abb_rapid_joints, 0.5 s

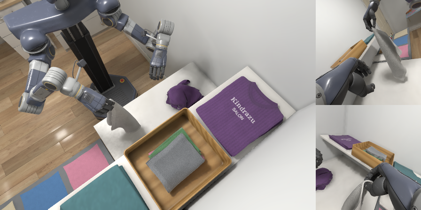R joints 30 93 -45 82 73 -85 37, 572 -72 503, 7 37 -93, 95 26 18, 0, tips 16 43 123, 21 56 125, 4 55 124, -12 51 122, -28 53 109. L joints 36 62 -19 95 73 -100 -21, 522 199 412, 22 -27 -94, -60 72 -35, 30, tips 15 -24 124, 21 -69 125, 4 -69 125, -12 -70 122, -28 -72 109. Torso joints 599. Base. Camera 959 -88 1286, -30 21 -93, 58 81 0
T_ROB_R: MoveAbsJ [29.5,92.6,-45.2,82.1,73.1,-85.2,37.1], vmax, fine, tool0;
T_ROB_R: g_MoveTo 0.0;
T_ROB_R: Set_thumb [16.3,43.2,122.7];
T_ROB_R: Set_index [21.3,56.4,125.3];
T_ROB_R: Set_middle [4.3,54.5,124.3];
T_ROB_R: Set_ring [-12.3,50.9,121.8];
T_ROB_R: Set_little [-27.9,53.0,108.9];
T_ROB_L: MoveAbsJ [36.3,61.6,-19.0,94.7,72.7,-100.0,-21.1], vmax, fine, tool0;
T_ROB_L: g_MoveTo 29.9;
T_ROB_L: Set_thumb [15.0,-24.2,124.2];
T_ROB_L: Set_index [21.0,-69.0,125.2];
T_ROB_L: Set_middle [4.0,-69.3,125.1];
T_ROB_L: Set_ring [-12.1,-69.9,122.0];
T_ROB_L: Set_little [-28.0,-72.0,109.3];
Set_torso [598.9];
Set_base [0.0,0.0,0.0];

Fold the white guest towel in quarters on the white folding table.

T_ROB_R: Set_thumb [17.7,59.2,115.6];
T_ROB_R: Set_index [19.9,45.9,121.0];
T_ROB_R: Set_middle [4.6,51.6,123.1];
T_ROB_R: Set_ring [-12.3,50.8,121.8];
T_ROB_L: g_MoveTo 29.5;
T_ROB_L: Set_thumb [15.2,-24.1,124.2];
T_ROB_L: Set_index [21.0,-68.7,125.2];
T_ROB_L: Set_middle [4.0,-69.9,125.2];
T_ROB_L: Set_ring [-12.2,-70.2,122.0];
T_ROB_L: Set_little [-27.9,-71.8,109.3];
Set_base [0.2,0.0,0.0];
